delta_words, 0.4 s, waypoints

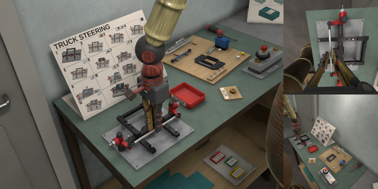R -4 668 704, 0 100 0, -62 0 78, 14. Base. Camera 1621, -4 61 79, 100 7 0

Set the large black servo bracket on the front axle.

R right 10 up 70 away 30 ccw 5 open 40 B501500500
